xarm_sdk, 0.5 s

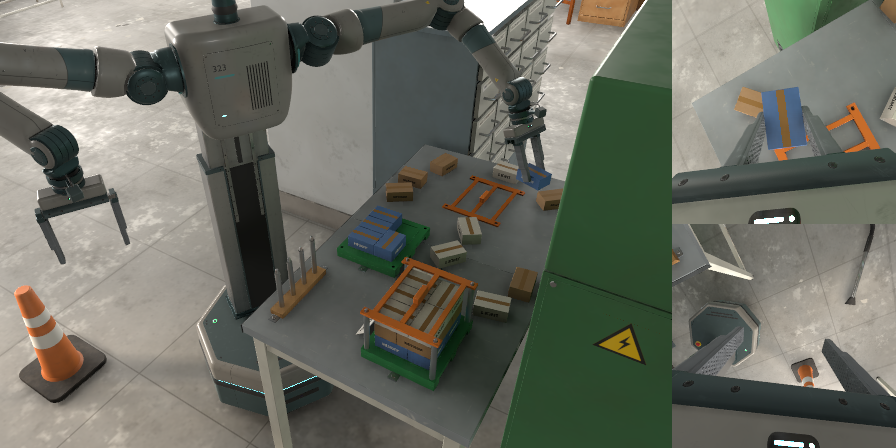R 382 -464 283, 0 0 -100, 0 -100 0, 128. L 436 779 118, 42 8 -90, 17 -99 -1, 55. Base. Camera 1507 -358 1070, -73 32 -61, 43 90 -4
right.set_servo_cartesian([381.9, -464.0, 283.4, -180.0, 0.2, 0.0])
right.set_gripper_position(850)
left.set_servo_cartesian([436.2, 778.7, 117.6, -179.1, -25.3, 9.2])
left.set_gripper_position(368)
base.move(0.0, 0.0, 0.0)

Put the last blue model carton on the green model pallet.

right.set_servo_cartesian([381.7, -464.1, 283.3, -179.9, 0.1, 0.0])
left.set_servo_cartesian([428.3, 628.3, 122.2, -179.9, -25.1, -14.4])
left.set_gripper_position(281)
base.move(0.0, 0.1, 0.0)
